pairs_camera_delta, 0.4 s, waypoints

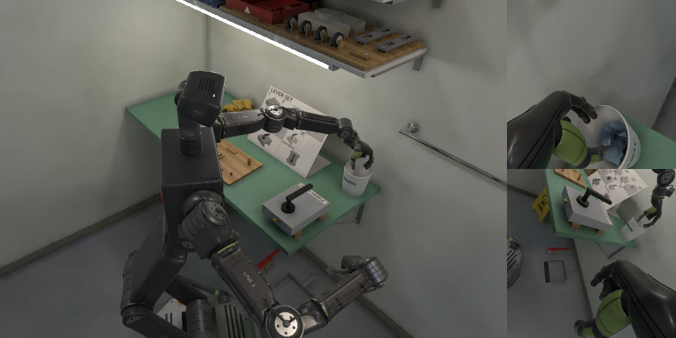R 293 357 1211, -3 78 63, 0 -63 78, 40, tips 15 9 125, 15 85 125, 6 44 74, -10 40 66, -21 39 59. L 461 -12 1648, -3 78 63, -98 10 -17, 43, tips 15 -18 125, 24 -75 126, 6 -76 126, -10 -40 66, -21 -40 59. Base. Camera 1147, 4 -78 -63

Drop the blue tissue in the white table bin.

R: position x=+0 y=+0 z=+0 rotation rx=-0.1 ry=+0.5 rz=+0.3 grip=+1 thumb thumb_x=+0 thumb_y=+0 thumb_z=+0 index index_x=+0 index_y=+0 index_z=+0 middle middle_x=+0 middle_y=+0 middle_z=+0 ring ring_x=+0 ring_y=+1 ring_z=-1 little little_x=+0 little_y=+0 little_z=+0 | L: position x=-17 y=-63 z=-51 rotation rx=-0.4 ry=+0.4 rz=+0.4 grip=+1 thumb thumb_x=+0 thumb_y=+0 thumb_z=+0 index index_x=+0 index_y=+0 index_z=+0 middle middle_x=+0 middle_y=+0 middle_z=+0 ring ring_x=+0 ring_y=+0 ring_z=-1 little little_x=+0 little_y=+0 little_z=+0 | base forward=+0 left=+1 turn_left=+0.0
